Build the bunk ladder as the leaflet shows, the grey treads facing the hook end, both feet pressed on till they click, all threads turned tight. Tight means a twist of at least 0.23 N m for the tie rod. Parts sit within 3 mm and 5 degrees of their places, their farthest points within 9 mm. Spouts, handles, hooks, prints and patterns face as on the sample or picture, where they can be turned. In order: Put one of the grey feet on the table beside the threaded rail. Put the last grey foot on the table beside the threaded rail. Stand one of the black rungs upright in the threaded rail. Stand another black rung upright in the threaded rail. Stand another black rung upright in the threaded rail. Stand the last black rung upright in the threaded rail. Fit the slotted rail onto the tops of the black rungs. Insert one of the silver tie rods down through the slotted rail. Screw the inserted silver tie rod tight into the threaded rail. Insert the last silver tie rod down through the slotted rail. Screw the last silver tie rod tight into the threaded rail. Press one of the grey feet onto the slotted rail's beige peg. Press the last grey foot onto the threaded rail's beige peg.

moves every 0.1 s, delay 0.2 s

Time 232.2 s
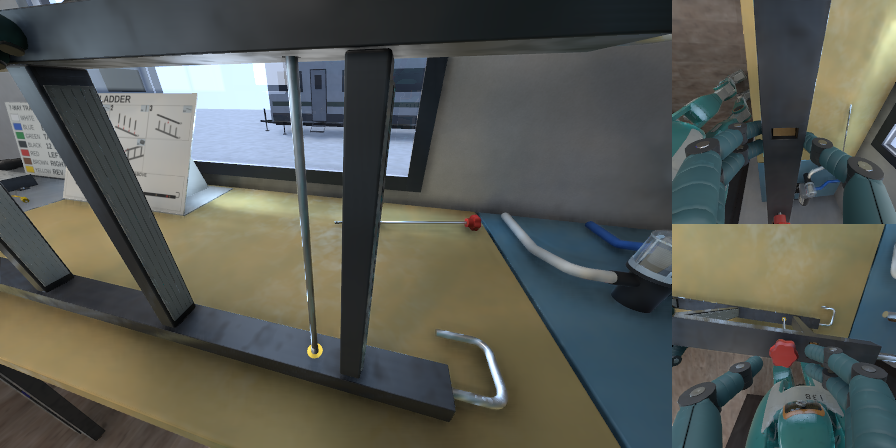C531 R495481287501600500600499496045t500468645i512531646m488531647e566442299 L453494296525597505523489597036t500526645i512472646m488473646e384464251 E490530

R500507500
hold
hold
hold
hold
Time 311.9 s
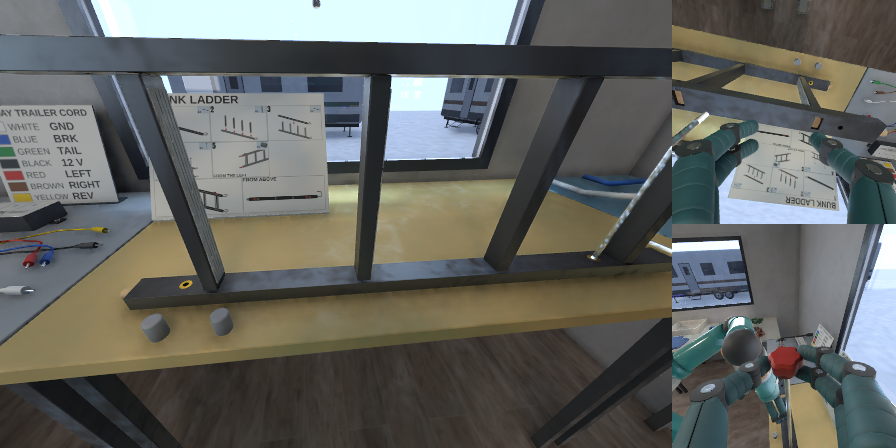C531 R496407316404529502502500600024t500478645i512522646m488517646e603431281 L469475310494597523403500474056t500537646i512465646m488464646e406438265 E490530

B501535489
B502534489
B502533489
L500500500 B501533489
B501532490
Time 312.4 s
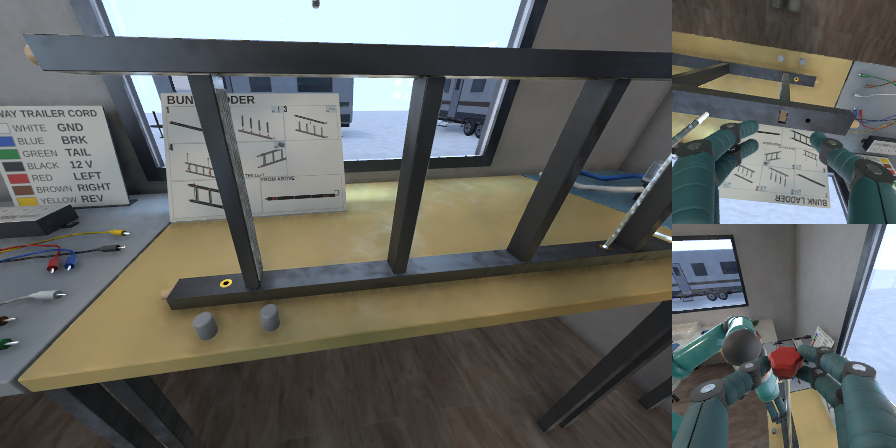C531 R496407316404529502502500600024t500478645i512522646m488517646e603431281 L469475310494597523403500475056t500537646i512465646m488464646e406438265 E490530

B501530490
B501529490
B501528491
B501527492
B500526492
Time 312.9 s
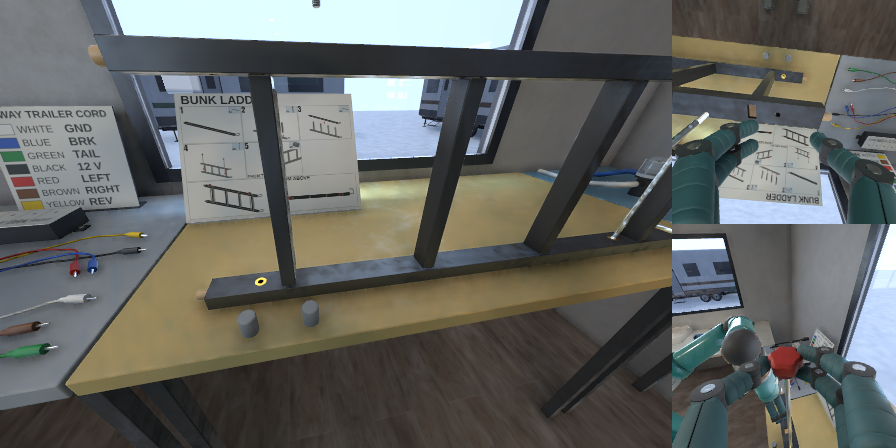C531 R496407317404529502502500600024t500478645i512522646m488517646e603431281 L469475310494597523403500474056t500537646i512465646m488464646e406438265 E490530

B500525492
B501523492
B501522493
B501521493
B501519494
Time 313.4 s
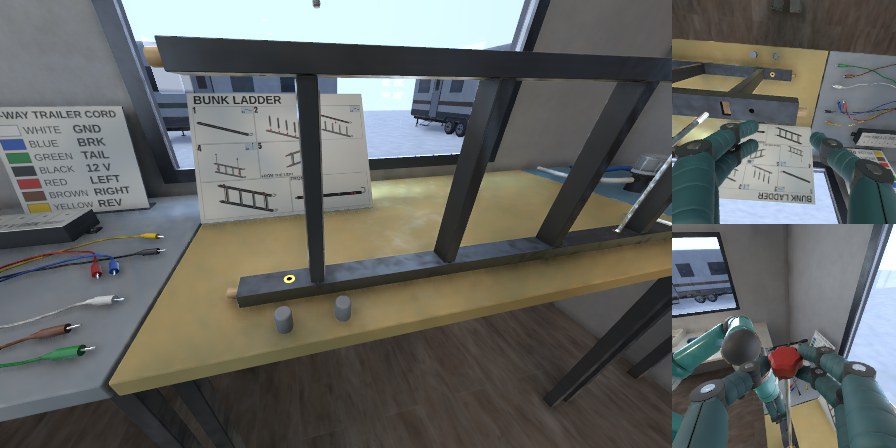C531 R496407316404529502502500600024t500478645i512522646m488517646e604431281 L469475310494597523403500475056t500537646i512465646m488464646e407438265 E490530

B500517494
B500516495
B500515495
B501513496
B501511496
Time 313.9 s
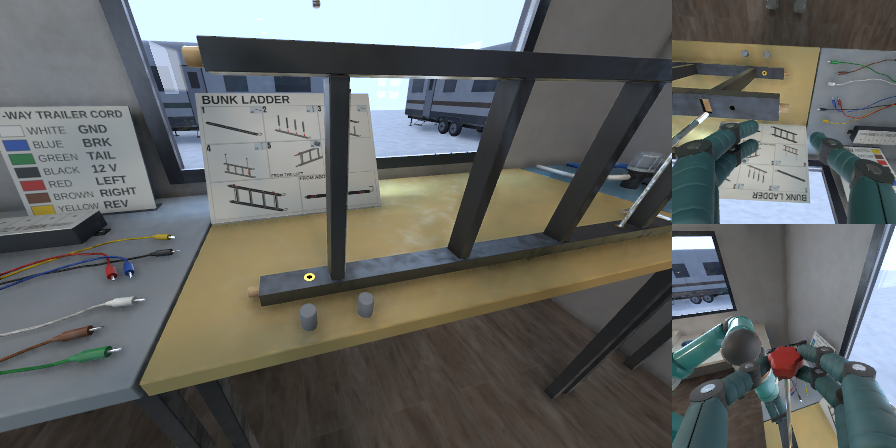C531 R496407317404529502502500600024t500478645i512522646m488517646e604431281 L469475310494597523403500475056t500537646i512465646m488464646e407438265 E490530

B500510497
B500509497
B500507498
B500505498
B500503499
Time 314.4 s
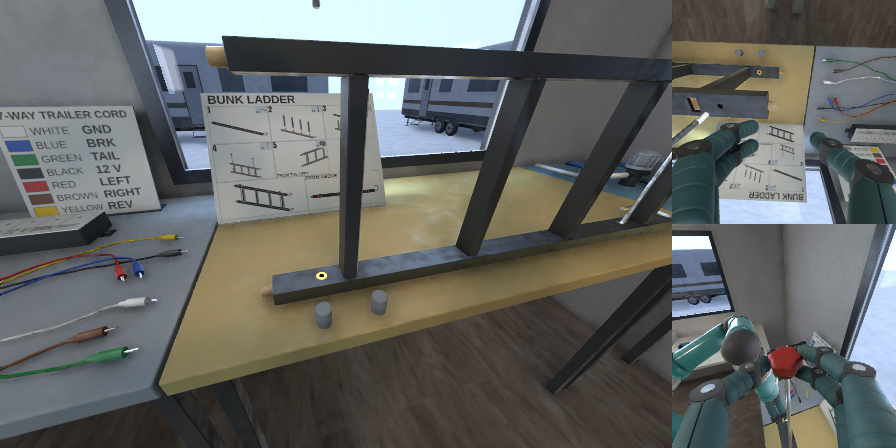C531 R496407317404529502502500600024t500478645i512522646m488517646e604431281 L469475310494597523403500475056t500537646i512465646m488464646e407438265 E490530

B500502499
hold
hold
E501499
E509485
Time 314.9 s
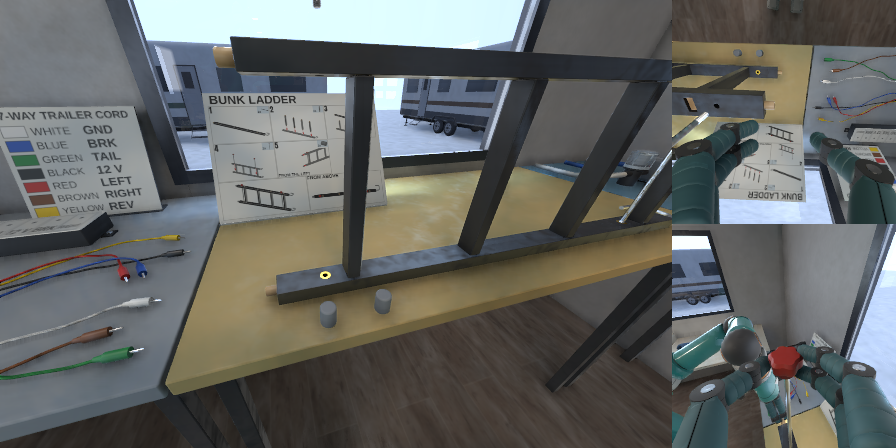C531 R496407317404529502502500600024t500478645i512522646m488517646e605431282 L469475310494597523403500474056t500537646i512465646m488464646e408438265 E490530

E524462
E537441
E538438
E527456
hold
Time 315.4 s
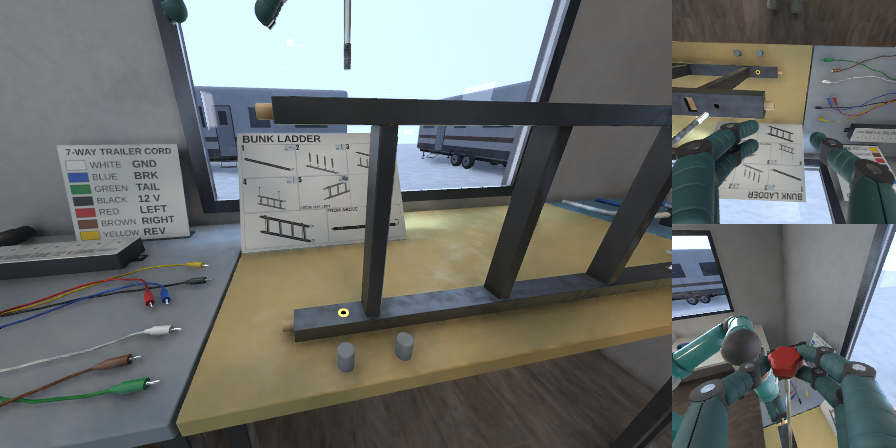C520 R507411316405529514515500599024t500478645i512522646m488517646e610435268 L479479313497597524401500487056t500537646i512465646m488464646e413442275 E497519

hold
hold
hold
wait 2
R501505500
R502510500
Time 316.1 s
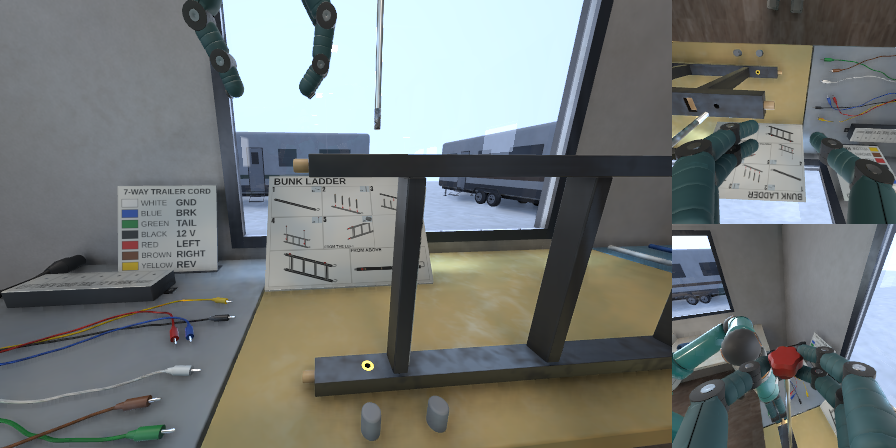C515 R511413316406529519519500598024t500478645i512522646m488517646e612437263 L484481314498597524400500492056t500537646i512465646m488464646e415444280 E500514

R503513500500499501500e506513502
R503511500e506514502
R502507500e503509502
Rt500532484i500473488m500474488e501502500
hold
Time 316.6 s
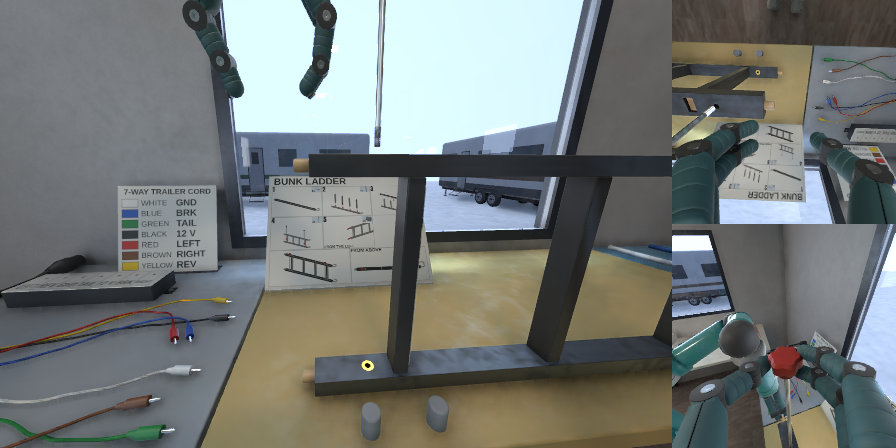C515 R512418316406528518519500598024t500478645i512522646m488517646e615442263 L484481314498597524400500492056t500537646i512465646m488464646e415444280 E500514

hold
hold
hold
hold
hold
hold
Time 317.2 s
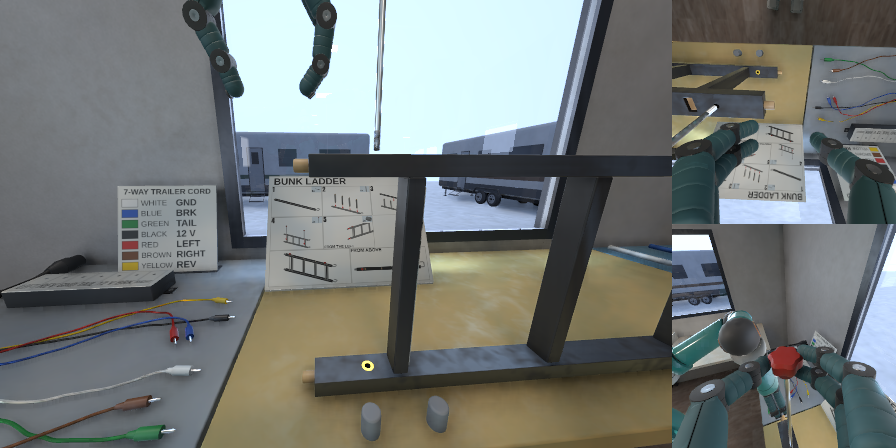C515 R512418316406528518519500598024t500478645i512522646m488517646e615442263 L484481314498597524400500492056t500537646i512465646m488464646e415444280 E500514

R501501501
R501502500e501505502
R500503500e501507503
R499504500e501508503
R500503500e501505501
R500504500e502503499
R500503500
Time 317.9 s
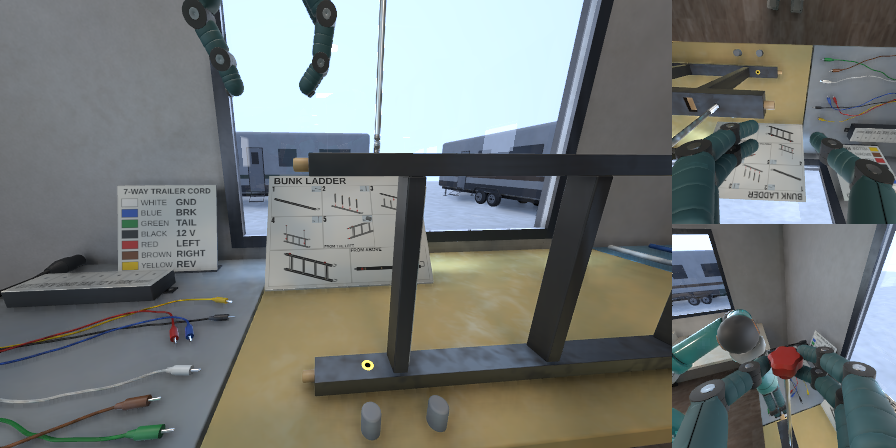C515 R513420316406528518519500598024t500478645i512522646m488517646e615444264 L484481314498597524400500492056t500537646i512465646m488464646e415444280 E500514

hold
hold
hold
R500507500
R500514500
R500517500
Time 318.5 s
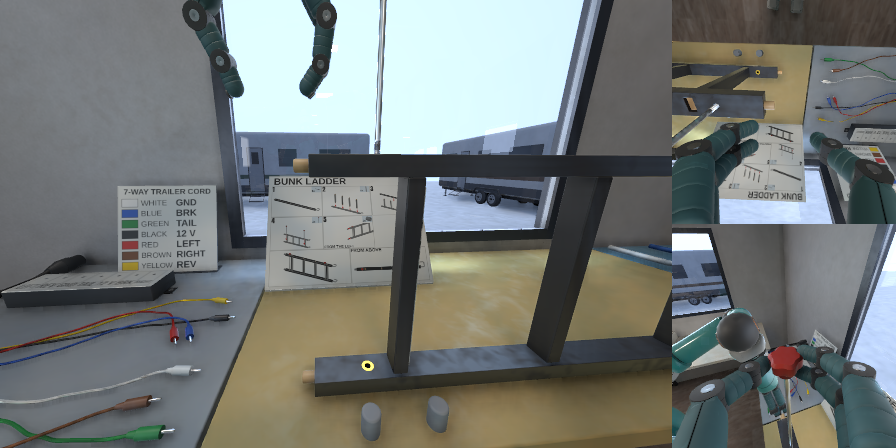C515 R512421316406528518518500598024t500478645i512522646m488517646e616445264 L484481314498597524400500492056t500537646i512465646m488464646e415444280 E500514

R500518500
R500526501
R500535501
R501542500e512517493
R501543500e511516493
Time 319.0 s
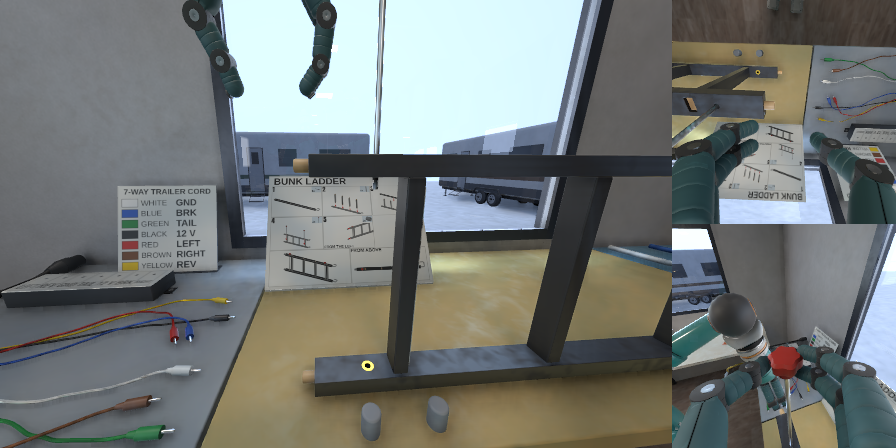C515 R512433316406528518519500598024t500478645i512522646m488517646e619452263 L484481314498597524400500492056t500537646i512465646m488464646e415444280 E500514

R500544500e509518495
R499546501500500500500e508519496
R500545501
R501545501
R500544500
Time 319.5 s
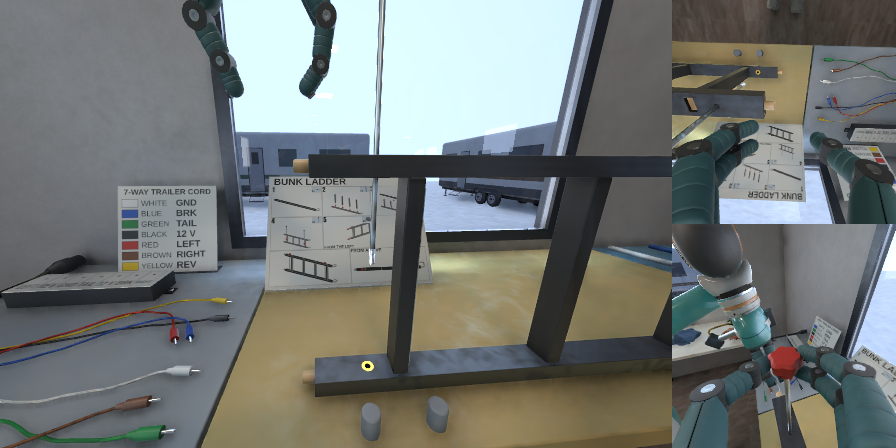C515 R512455316406528518518500598024t500478645i512522646m488517646e624459261 L484481314498597524400500492056t500537646i512465646m488464646e415444280 E500514

R500544500
R500540500
R500534501e502515499
R500528501
R500521500
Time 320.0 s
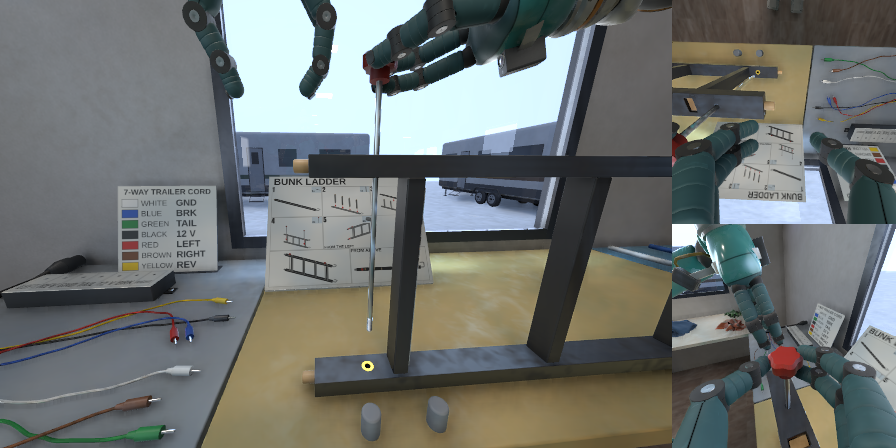C515 R513479316406528517518500598024t500478645i512522646m488517646e626471260 L484481314498597524400500492056t500537646i512465646m488464646e415444280 E500514

R500512500
hold
hold
hold
R500502500
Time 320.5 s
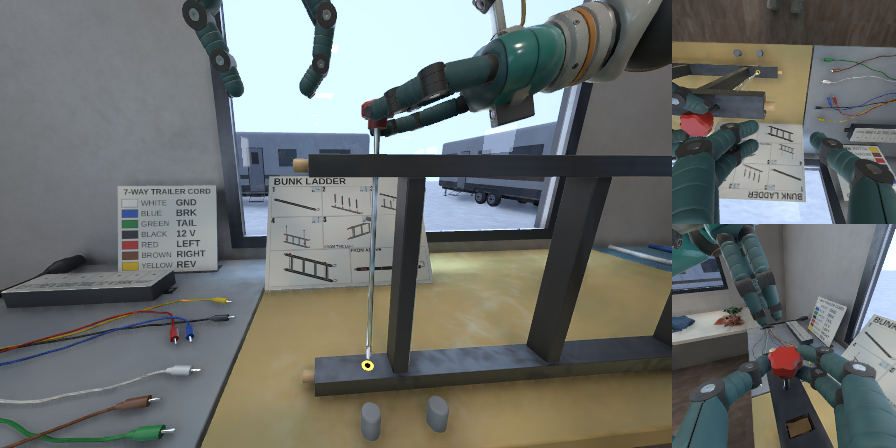C515 R512488316406528517518500598024t500478645i512522646m488517646e626476260 L484481314498597524400500492056t500537646i512465646m488464646e415444280 E500514

R500504499
R500505499
R499504499
hold
hold
hold
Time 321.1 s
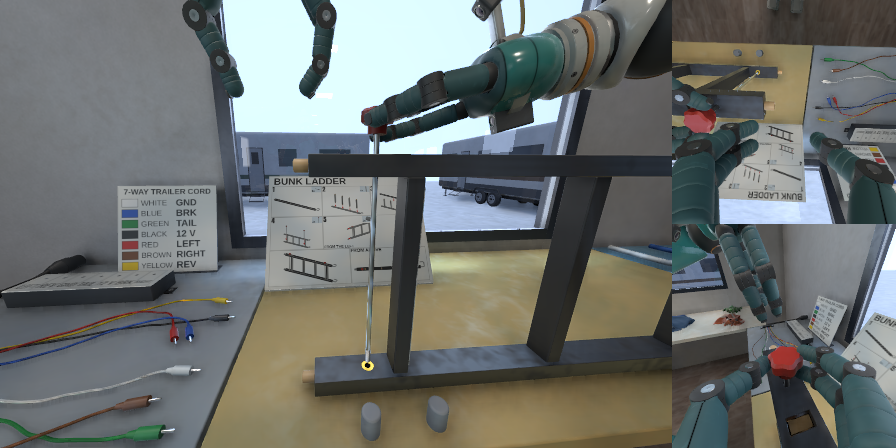C515 R512490316406528517518500598024t500478645i512522646m488517646e626477259 L484481314498597524400500492056t500537646i512465646m488464646e415444280 E500514

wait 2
R501500499
R501501499
R500502500
R500503500
R500504500499501501500
R500504500
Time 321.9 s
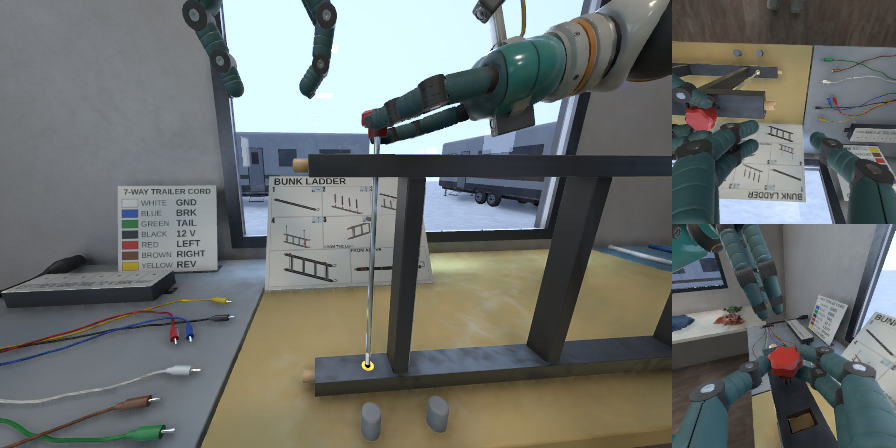C515 R512491315406528517518500598024t500478645i512522646m488517646e626477259 L484481314498597524400500492056t500537646i512465646m488464646e415444280 E500514

R500503500500500500500
R500502500
hold
hold
hold
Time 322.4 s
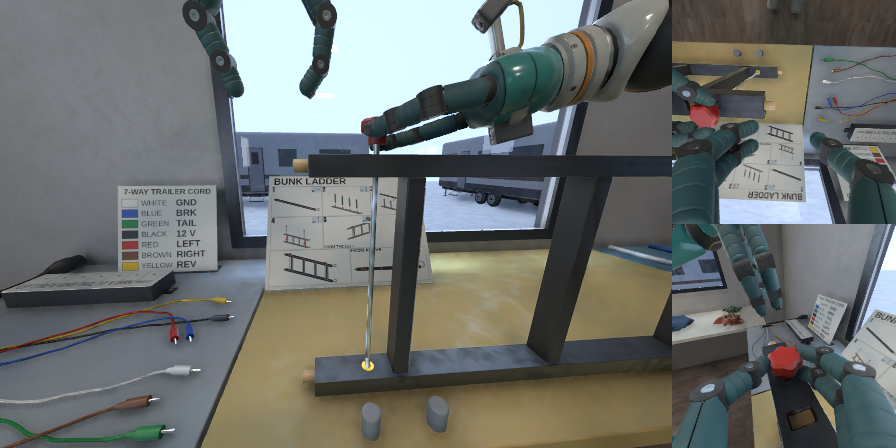C515 R512493315406528518519501598024t500478645i512522646m488517646e627478259 L484481314498597524400500492056t500537646i512465646m488464646e415444280 E500514

R500501500
R500503500t500525490i500479493m500480492
Rt500509497i500493498m500493498
R500501500t500499500i500501500m500501500
Rt500498500i500502500m500502500
R500500500t500498500i500503500m500503500
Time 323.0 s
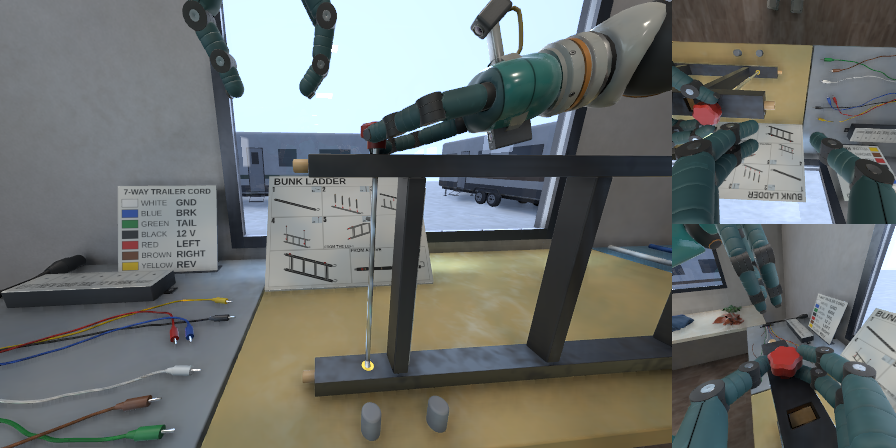C515 R512493315406528518519501598026t500477645i512523646m488517646e626479259 L484481314498597524400500492056t500537646i512465646m488464646e415444280 E500514

Rt500497500i500504500m500504500
Rt500490500i500510500m500514500
Rt500492500i500508500m500515500
Ri500505500m500511500
Rt500498500m500504500
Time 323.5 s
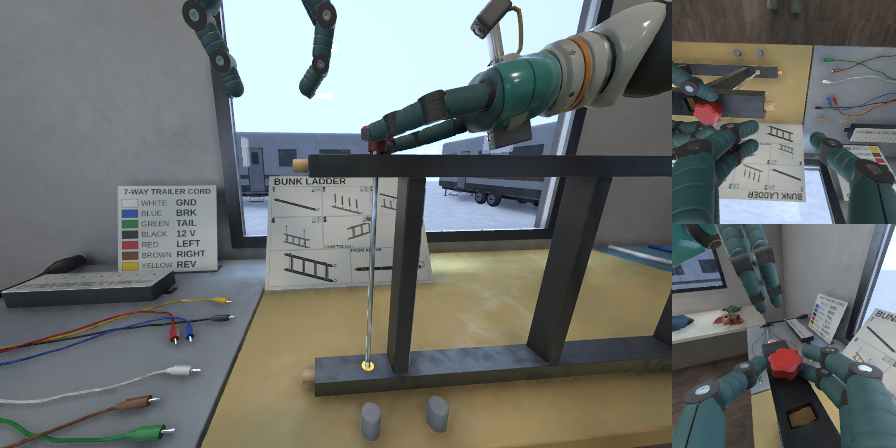C515 R512493315406528518519501598044t500468646i512531646m488529646e626479259 L484481314498597524400500492056t500537646i512465646m488464646e415444280 E500514

hold
hold
R506491499
R512482498t500496500i500504500m500503500
R516479497500500498500
R517481497500499496500
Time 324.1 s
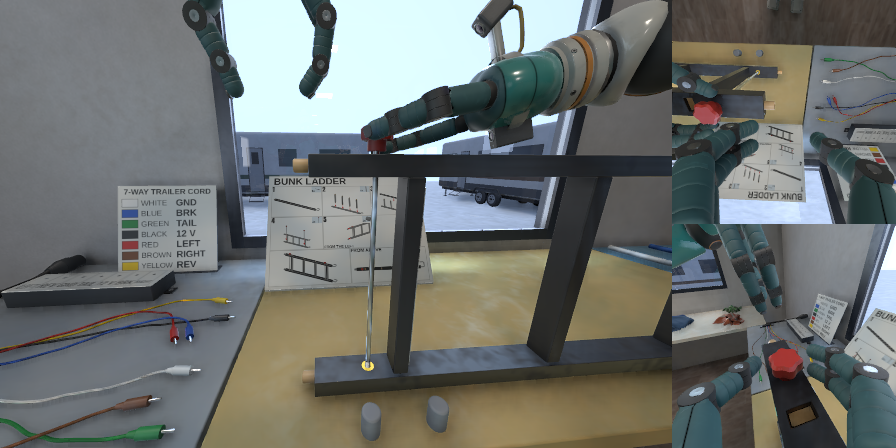C515 R514491315406528518519501598049t500467646i512532646m488533646e628477257 L484481314498597524400500492056t500537646i512465646m488464646e415444280 E500514

R519487500502499491500
R522493503502499486500e503472492 L502500500500499500500t500495500i500504501m500504501
R526497503502499483500e501473493 L510499501498493498500m500505501
R527498504502498483500 L519499502495487497500i500504500
R526500504501498483500 L521500502494484496500t500492498i500506499m500506499
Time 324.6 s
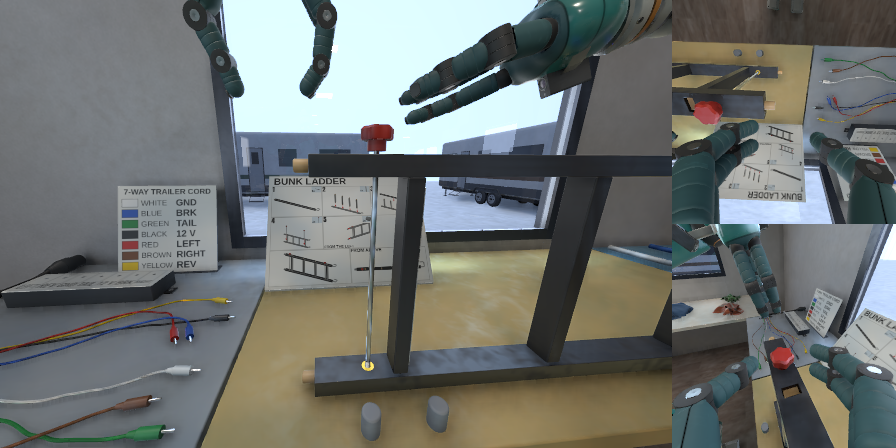C515 R524484315410539518518497598056t500463645i512536646m488536646e630468253 L484481314498597524400500491055t500537646i512465646m488465646e416444280 E500514

R524500504501498483500 L518500502495483496500t500499500i500501500m500501500
R524500504501498482500 L518499502495483497500
R525501504501497482500 L522500502495483497500
R524502504501497483500 L525502502495483497500t500501500
R522503503501497483500 L524503502494483498500
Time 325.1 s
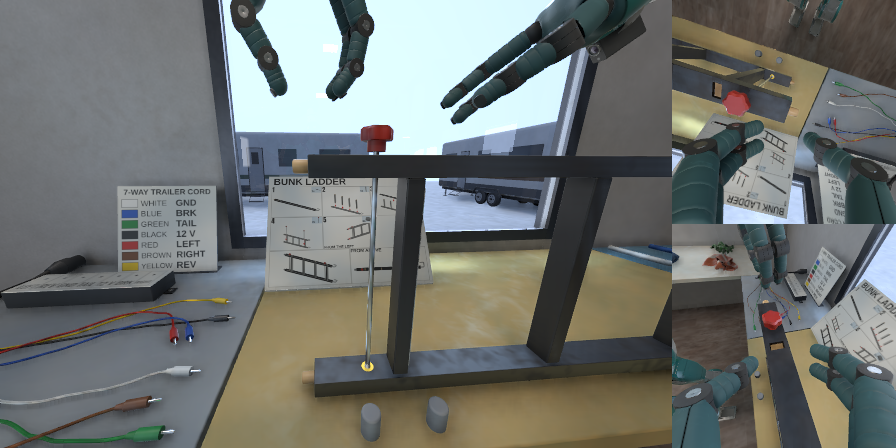C515 R540485318428568516511488599056t500463645i512536646m488536646e629459253 L495481315499599514409504460044t500531646i512469647m488470647e429443283 E500514

R520503503500497483500 L520502502494483498500
R520504503500496483500 L516502502495483498500
R523506504500496483500 L518504502495483499500
R524507504499496483500 L520505502495484499500
R524507504499496483500 L514503501497490500500
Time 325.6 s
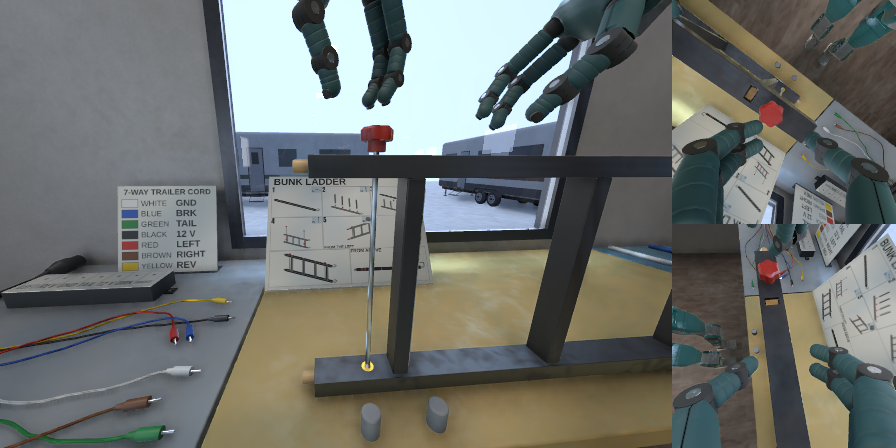C515 R552487320452587513500485599056t500463645i512536646m488536646e626455256 L506482316500600504427502432045t500532645i512469647m488469647e442444285 E500514

R520506504499496484500
R510503502500498490500 L500500500
hold
R501500499500500499500
R501500500
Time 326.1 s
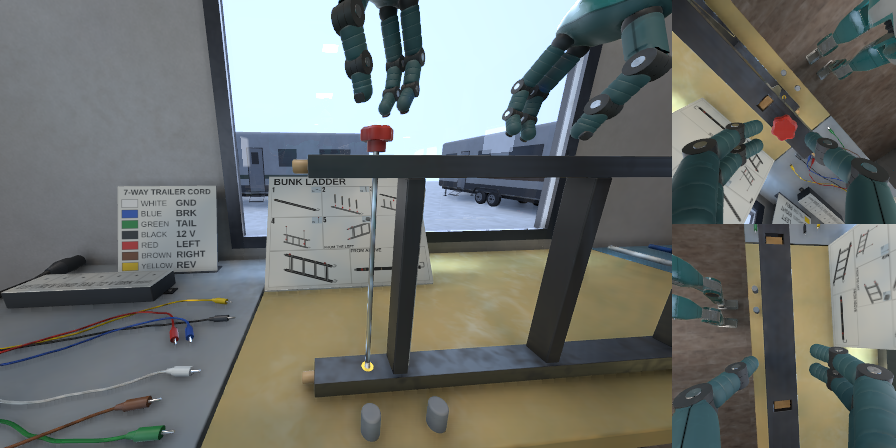C515 R563490321474596510491487599056t500463645i512536646m488536646e623453259 L511483316500600500436500424045t500532645i512469647m488469647e446444285 E500514

hold
hold
hold
R499501500
hold
hold
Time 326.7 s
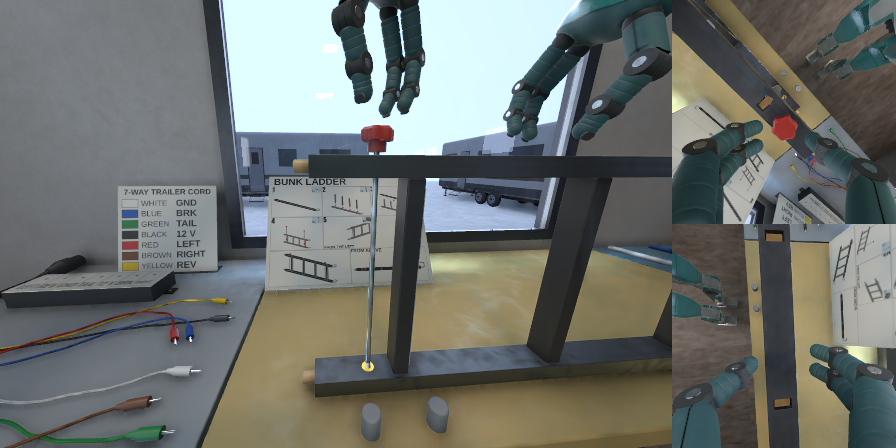C515 R563490321475596510491487599056t500463645i512536646m488536646e623453260 L511483316500600500435500424045t500532645i512469647m488469647e446444285 E500514

hold
R502509498e503499496 L500500500500478500500
R504518498 L500500500499456500500e498493498
R503519499 L500500500499449500500
R501514499500500500500 L500498500500449500500
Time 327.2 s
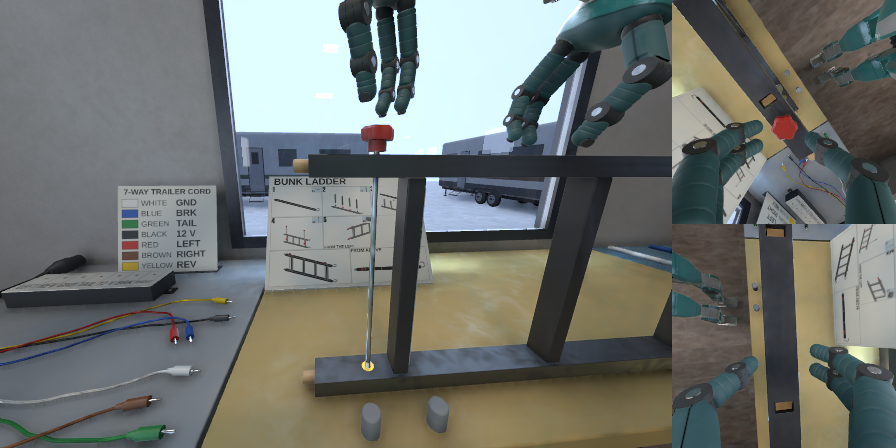C515 R563494321475596510491488599056t500463645i512536646m488536646e624453258 L511483316500600500463500407045t500532645i512469647m488469647e446443285 E500514

R500513500 L500500500499448500500
R500512500t500504500i500496500m500496500 L500500500499448500500e500493497
R500508500t500505500i500495500m500495500 L501500500499448500500
Rt500505500 L501500499499448500500
Rt500505500i500495500m500496500 L500501500499448500500e500492496
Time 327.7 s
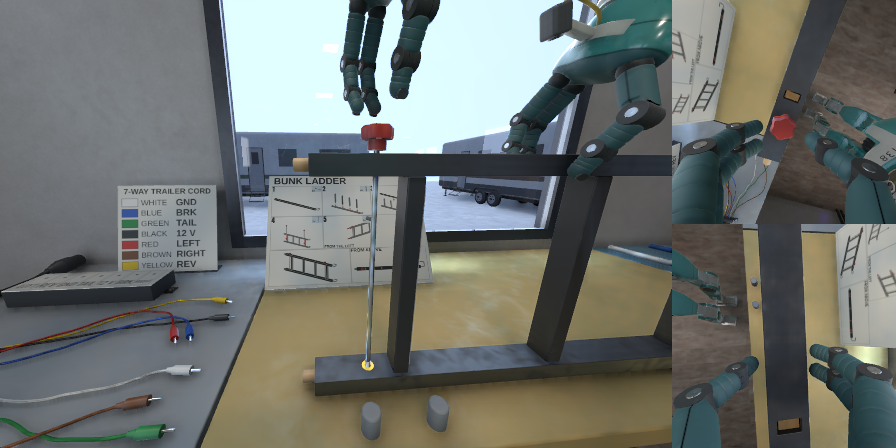C515 R564500321475596510490488599051t500465646i512534646m488533646e625456258 L511483316500600500555500417045t500532645i512469647m488469647e446439283 E500514

Rt500505500i500496500m500496500 L500500500499448500500
Rt500505500i500496500m500496500 L500499500499448500500
Rt500505500i500496500m500496500 L500502500499452501500
Rt500505500i500501500m500501500 L499507501500470501500
Rt500507498i500495499m500496499 L499513501501489501500
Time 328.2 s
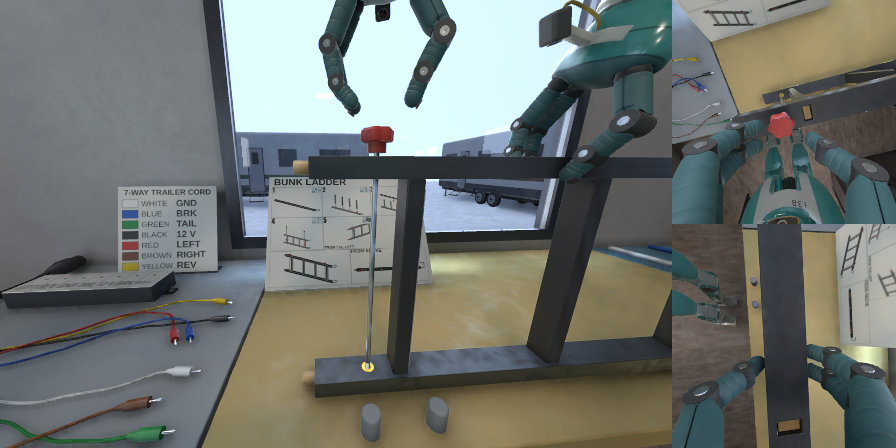C515 R564501321475596509491488599040t500472646i512529646m488529646e625456258 L511484316500600500600500497045t500532645i512469647m488469647e446436282 E500514

Rt500520493i500485496m500485496 L499514501501498501500
Rt500530486i500474492m500474492 L500511501
Rt500533484i500472490m500472490 L500510500
Rt500533484i500472490 L500510500e499500501
L500506500e500499500
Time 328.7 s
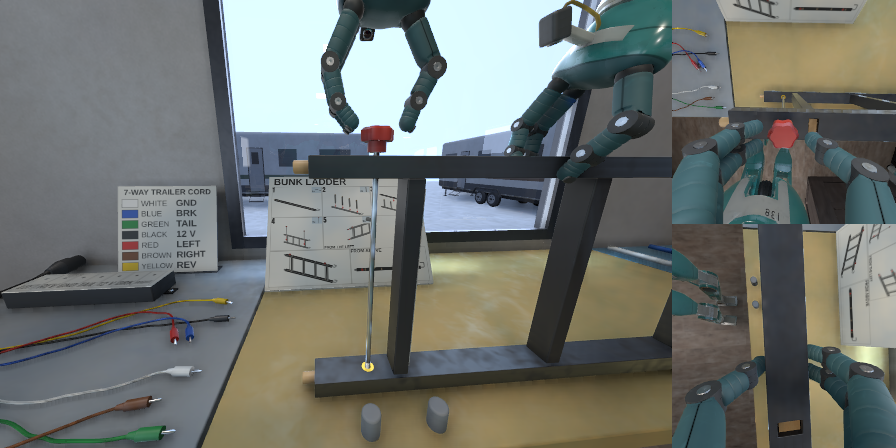C515 R564501321475596509491488599036t500475645i512528646m488527646e625456258 L511490317498600501600501507045t500532645i512469647m488469647e445438283 E500514

hold
hold
hold
hold
hold
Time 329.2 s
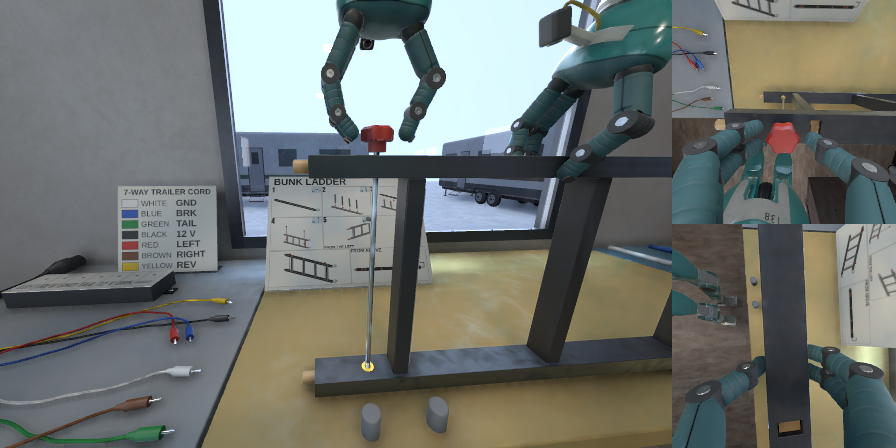C515 R564501321475596509491488599036t500475645i512528646m488527646e625456258 L511491317499600501600501507045t500532645i512469647m488469647e445438283 E500514

hold
R501498500
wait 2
L499500500500502500500t500495500i500505500m500506500
L499501500500503500500
L499501500500503500500t500495500i500505500
L500501499500503500500t500495500i500505500m500506500
L500501499500504501500t500498500i500505500m500506500
